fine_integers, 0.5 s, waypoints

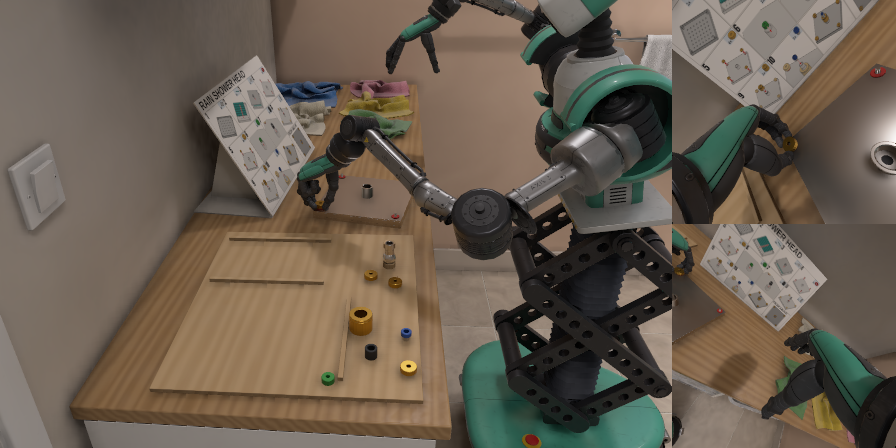R 400 -328 239, 0 0 -100, 100 0 0, 96, tips 15 -12 123, 21 106 124, 4 106 125, -13 107 122, -28 104 102. L 607 49 35, 1 0 -100, -94 35 0, 14, tips 14 -33 123, 24 -66 126, 6 -58 123, -10 -43 56, -22 -42 51. Base. Camera 446 1185 625, 10 -87 -49, -100 -10 -3
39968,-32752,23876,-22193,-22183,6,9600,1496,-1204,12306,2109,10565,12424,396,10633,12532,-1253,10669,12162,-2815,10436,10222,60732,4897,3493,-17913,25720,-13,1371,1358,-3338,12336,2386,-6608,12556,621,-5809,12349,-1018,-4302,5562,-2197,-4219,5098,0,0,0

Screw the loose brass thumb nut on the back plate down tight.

39963,-32772,23872,-22192,-22182,2,9600,1492,-1200,12307,2112,10562,12425,393,10631,12533,-1256,10666,12164,-2816,10434,10224,60669,4836,3466,-17896,25739,17,3184,1406,-2450,12368,2419,-7207,12481,595,-7256,12444,-1018,-4202,5962,-2197,-4119,5398,-3,-1,1
